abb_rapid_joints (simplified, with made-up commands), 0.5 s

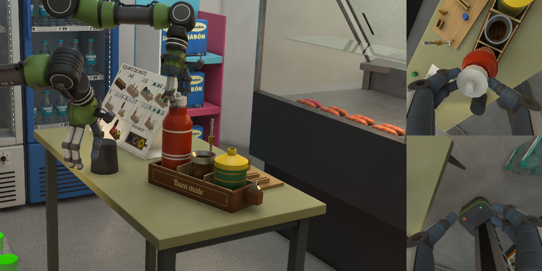R joints 18 -6 107 39 -88 108, 445 -266 193, 0 0 -100, -54 -84 0, 56, tips 0 -37 146, 12 36 147, -12 35 147. L joints -12 44 47 27 -98 74, 694 70 262, 12 18 -98, -48 -85 -22, 41, tips 0 29 144, 12 -29 146, -12 -29 146. Torso joints 828. Base. Camera 522 -1691 666, 14 95 -28, 99 -13 5
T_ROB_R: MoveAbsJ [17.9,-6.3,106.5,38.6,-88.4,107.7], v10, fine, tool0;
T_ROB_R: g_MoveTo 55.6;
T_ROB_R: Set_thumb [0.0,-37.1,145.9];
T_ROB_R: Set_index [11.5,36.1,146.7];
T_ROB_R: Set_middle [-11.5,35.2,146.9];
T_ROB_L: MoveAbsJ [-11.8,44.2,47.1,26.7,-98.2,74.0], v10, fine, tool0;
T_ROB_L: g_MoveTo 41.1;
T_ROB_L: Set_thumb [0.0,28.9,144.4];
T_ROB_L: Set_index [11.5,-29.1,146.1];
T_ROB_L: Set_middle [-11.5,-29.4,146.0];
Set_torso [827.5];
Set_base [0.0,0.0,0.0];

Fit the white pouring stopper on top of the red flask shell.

T_ROB_R: MoveAbsJ [17.8,-6.1,106.4,38.5,-88.5,107.7], v10, fine, tool0;
T_ROB_R: Set_thumb [0.0,-37.4,145.9];
T_ROB_R: Set_index [11.5,36.3,147.3];
T_ROB_R: Set_middle [-11.5,34.9,146.9];
T_ROB_L: MoveAbsJ [-13.2,49.9,36.0,2.9,-113.3,4.2], v200, fine, tool0;
T_ROB_L: g_MoveTo 26.5;
T_ROB_L: Set_thumb [0.0,1.5,134.6];
T_ROB_L: Set_index [11.5,-5.4,138.2];
T_ROB_L: Set_middle [-11.5,-5.6,139.1];
Set_base [-0.1,0.0,0.0];
